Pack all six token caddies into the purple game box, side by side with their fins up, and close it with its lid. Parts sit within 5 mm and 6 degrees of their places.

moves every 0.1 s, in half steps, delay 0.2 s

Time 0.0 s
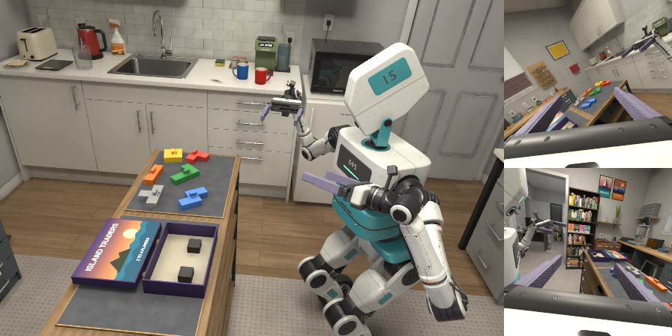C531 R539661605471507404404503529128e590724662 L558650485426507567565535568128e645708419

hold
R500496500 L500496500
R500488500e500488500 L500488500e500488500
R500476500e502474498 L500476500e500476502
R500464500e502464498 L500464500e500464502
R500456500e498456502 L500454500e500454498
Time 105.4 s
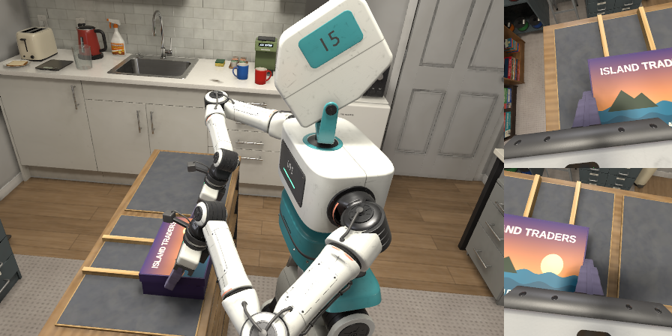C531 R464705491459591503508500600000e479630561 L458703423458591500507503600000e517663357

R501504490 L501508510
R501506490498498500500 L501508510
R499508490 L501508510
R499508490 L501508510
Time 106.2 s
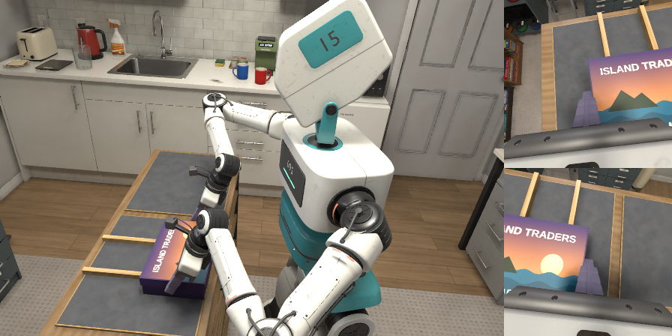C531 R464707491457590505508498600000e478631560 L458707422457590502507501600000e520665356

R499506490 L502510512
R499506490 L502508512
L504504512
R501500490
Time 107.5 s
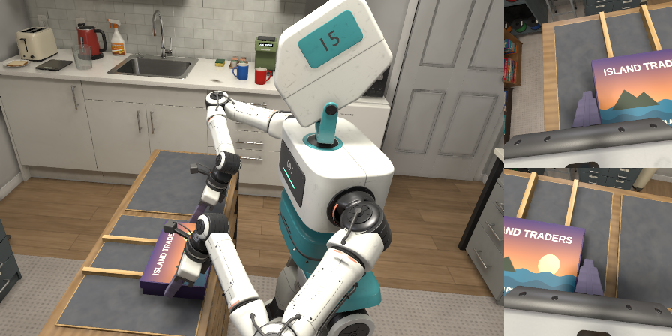C531 R464706494457590503508500600000e480631563 L458706419456590504508500600000e522665353

R499476504 L500476498
L500492500
R500500500
hold
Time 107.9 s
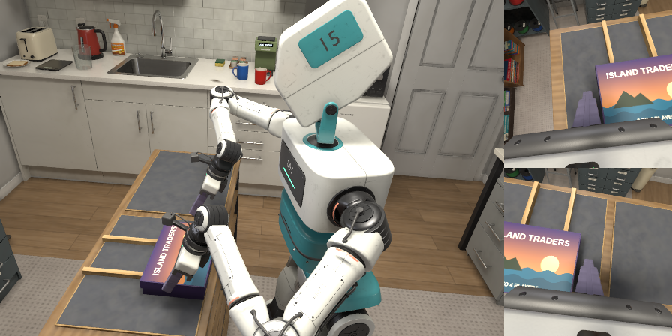C531 R464699496457590503508500600000e483627568 L458699417457590503508500600000e521661352

R500496500500500500540 L500500500500500500540
R500484502500500500540 L502490498500500500540
R501470506500500500540 L503476496500500500540
R502454516500500500540 L511464491500500500540
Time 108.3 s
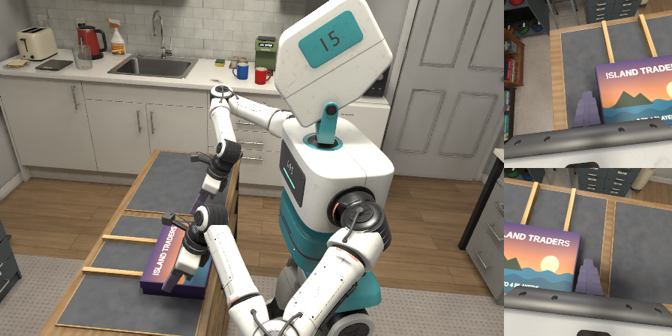C531 R464699496457590503508500600000e483627568 L458699417457590503508500600000e521661352

R501442526500500502540e528472531 L520456483500500500540
R502442534500500500540e537472538 L529450472500500500540
R503450538500500500540 L538452465500500500540
R502464530500500500540 L536458465500500500540
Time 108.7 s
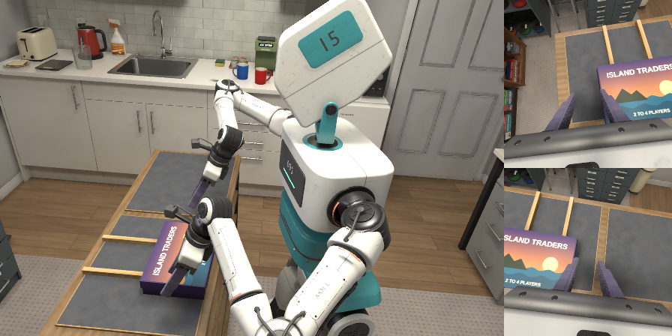C531 R465688500456590503508500600056e487622572 L461691414456590504508500600070e521657350

R502476518502500500540 L531466472500500498528
R501488508502500500522 L522478479
R498496502 L512486486
L505492495
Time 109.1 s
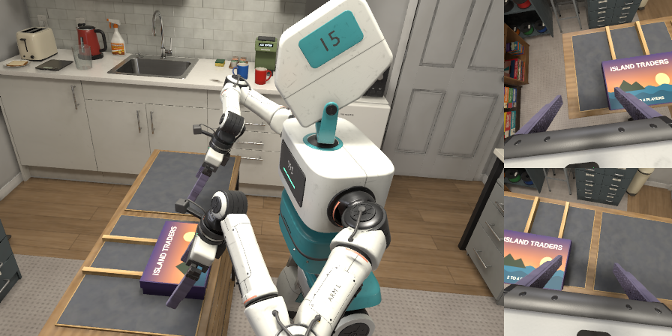C531 R465681506456590503507500600126e494620579 L468683408456590504508499600128e527653344

hold
hold
hold
hold
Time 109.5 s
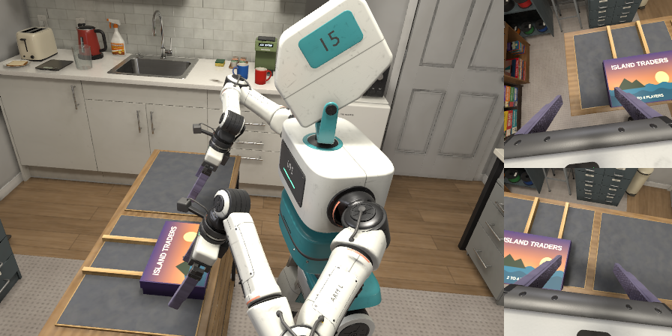C531 R465681506456590503507500600128e494620579 L469681406457590504508500600128e528651343

hold
hold
hold
hold
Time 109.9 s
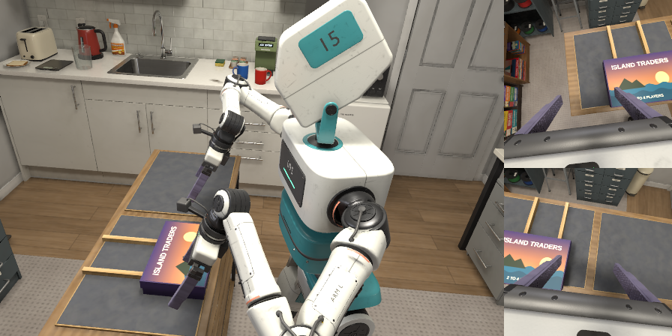C531 R465681506456590503507500600128e494620579 L469681406457590504508500600128e528651343

hold
hold
hold
hold
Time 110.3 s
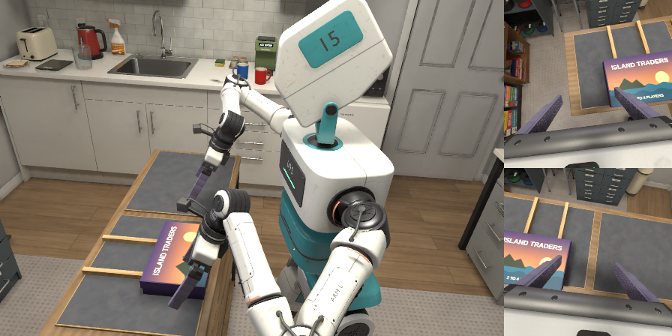C531 R465681506456590503507500600128e494620579 L469681406457590504508500600128e528651343

done
